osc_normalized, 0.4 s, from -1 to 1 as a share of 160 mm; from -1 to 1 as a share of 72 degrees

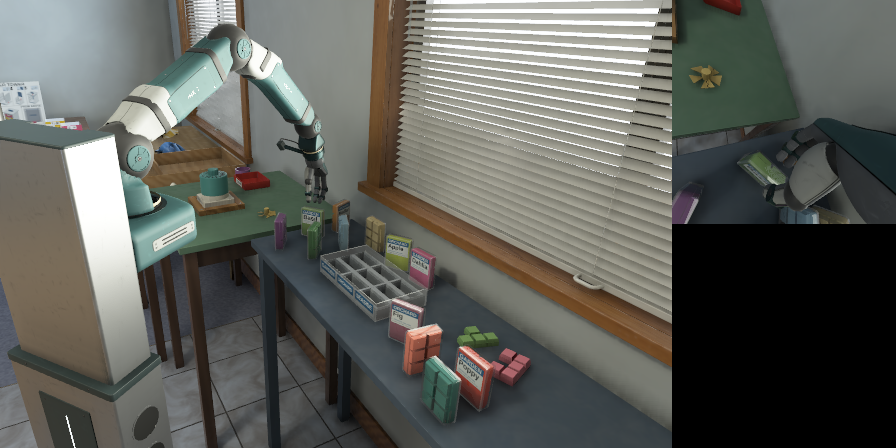R 667 -94 127, -33 -4 -94, 94 -4 -33, 35, tips 15 22 124, 21 71 125, 4 73 125. Base. Camera -582 -727 643, 84 37 -39, 41 -91 2

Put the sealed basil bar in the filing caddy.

[0.005, 0.000, -0.215, 0.000, 0.000, 0.000, 0.21, -0.001, 0.008, 0.000, 0.000, -0.006, 0.001, 0.000, 0.000, 0.000, 0.000, 0.000, 0.000]
